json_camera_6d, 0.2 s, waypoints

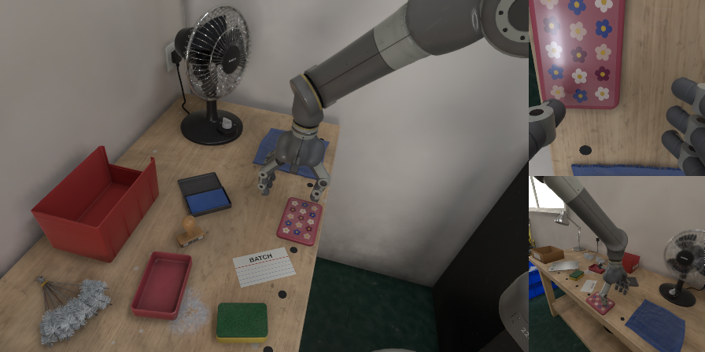R 71 31 886, -10 74 66, -95 -27 15, 101, tips 0 -64 176, 30 61 178, 0 61 178, -30 61 178. Camera 660, 8 -75 -66
{"arm": {"position": [0.071, 0.031, 0.886], "rotation": [-0.289, 0.616, -0.733, -0.951, -0.269, 0.150], "gripper": 0.101, "thumb": [0.000, -0.064, 0.176], "index": [0.030, 0.061, 0.178], "middle": [0.000, 0.061, 0.178], "ring": [-0.030, 0.061, 0.178]}}

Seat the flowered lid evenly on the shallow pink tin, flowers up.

{"arm": {"position": [0.085, 0.066, 0.865], "rotation": [-0.295, 0.615, -0.731, -0.950, -0.272, 0.155], "gripper": 0.102, "thumb": [0.000, -0.064, 0.176], "index": [0.030, 0.062, 0.178], "middle": [0.000, 0.062, 0.178], "ring": [-0.030, 0.062, 0.178]}}
